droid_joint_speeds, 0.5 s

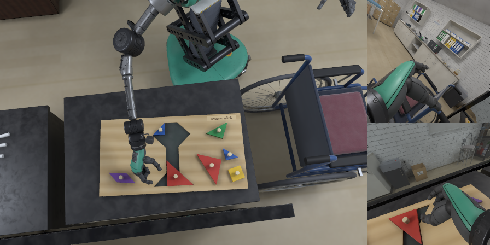R joints 0 58 17 67 61 -28 54, 503 -699 82, 66 24 -72, 35 -94 1, 29, tips 15 16 125, 15 77 125, 7 43 74, -10 40 66, -21 39 59. L joints -19 20 25 144 53 -38 61, 446 244 290, 60 -77 -20, -80 -60 -9, 96, tips 15 12 123, 21 -106 124, 4 -106 125, -13 -107 122, -28 -104 102. Torso joints 235. Camera 690 -693 1354, -22 17 -96, 61 79 0

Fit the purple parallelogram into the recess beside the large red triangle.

[-0.05, -0.11, 0.35, -0.15, -0.71, -0.10, 0.65, 0.70, 0.000, 0.000, 0.000, 0.000, 0.000, 0.000, 0.000, 0.000, 0.000, 0.000, 0.000, 0.000, 0.000, 0.000, 0.000, 0.00, 0.00, 0.00, 0.00, 0.00, 0.00, 0.00, 0.00, 0.000, 0.000, 0.000, 0.000, 0.000, 0.000, 0.000, 0.000, 0.000, 0.000, 0.000, 0.000, 0.000, 0.000, 0.000, 0.000]
